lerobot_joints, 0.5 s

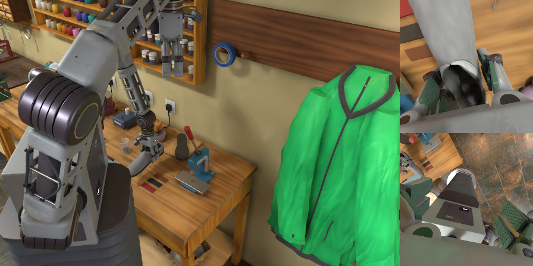R joints 165 10 -114 70 -19 111 -122, 352 13 1655, 0 0 -100, 0 -100 0, 112. L joints -17 127 -48 127 -100 17 -98, 247 538 940, 3 3 -100, -75 66 0, 49. Torso joints 504. Camera 323 -795 2002, 11 81 -57, 99 -12 2
{"right_j1.pos": 164.8, "right_j2.pos": 10.2, "right_j3.pos": -114.3, "right_j4.pos": 70.5, "right_j5.pos": -19.3, "right_j6.pos": 111.1, "right_j7.pos": -122.4, "right_grip.pos": 100, "left_j1.pos": -17.3, "left_j2.pos": 126.5, "left_j3.pos": -47.6, "left_j4.pos": 127.0, "left_j5.pos": -99.6, "left_j6.pos": 16.9, "left_j7.pos": -97.5, "left_grip.pos": 44, "t1.pos": 504.3}

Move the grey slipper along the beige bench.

{"right_j1.pos": 164.8, "right_j2.pos": 10.1, "right_j3.pos": -114.2, "right_j4.pos": 70.4, "right_j5.pos": -19.3, "right_j6.pos": 111.0, "right_j7.pos": -122.3, "right_grip.pos": 100, "left_j1.pos": -14.3, "left_j2.pos": 123.3, "left_j3.pos": -44.6, "left_j4.pos": 130.9, "left_j5.pos": -102.6, "left_j6.pos": 24.2, "left_j7.pos": -73.3, "left_grip.pos": 41, "t1.pos": 504.3}
